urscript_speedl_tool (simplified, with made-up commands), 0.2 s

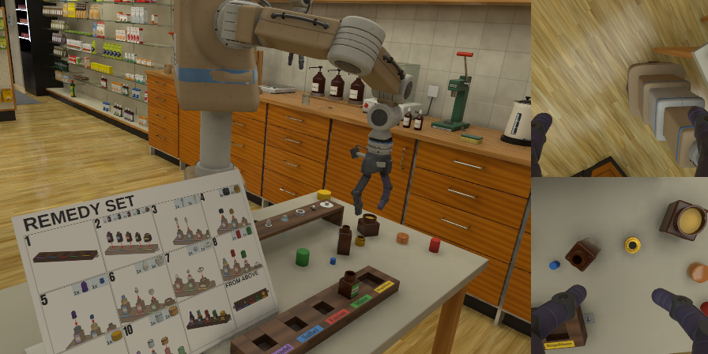R 295 418 1019, 0 100 0, 83 0 55, 63, tips 0 -40 146, 0 39 147. L 124 129 1721, 0 100 0, 23 0 -97, 126, tips 0 75 146, 0 -74 147. Base. Camera 547, 2 33 94, 100 -6 0

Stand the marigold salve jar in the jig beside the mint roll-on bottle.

right: speedl(in_tool([0.142, 0.221, 0.031, 0.03, 0.00, -1.62]), a=5)
right: rq_move(128)
right: set_thumb([0.000, 0.000, 0.000])
right: set_index([0.000, 0.000, 0.000])
left: speedl(in_tool([0.000, 0.000, 0.000, 0.00, 0.00, 0.00]), a=5)
left: rq_move(0)
left: set_thumb([0.000, 0.000, 0.000])
left: set_index([0.000, 0.000, 0.000])
set_base([0.000, 0.000, 0.00])
